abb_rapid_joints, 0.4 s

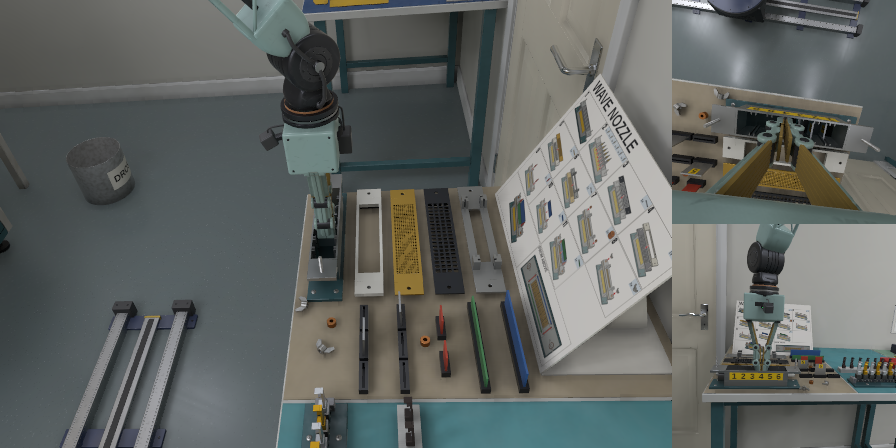R joints -31 52 93 -1 35 31, 756 431 60, 0 -1 -100, 0 100 -1, 2. Torso joints 223. Camera 868 -335 766, -9 73 -67, 100 4 -9
MoveAbsJ [-30.9,52.5,93.1,-0.8,34.5,31.4], vmax, fine, tool0;
g_MoveTo 1.8;
Set_torso [223.1];

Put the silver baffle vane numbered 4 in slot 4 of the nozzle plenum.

MoveAbsJ [-30.9,52.2,93.1,-0.8,34.9,31.4], vmax, fine, tool0;
g_MoveTo 16.8;
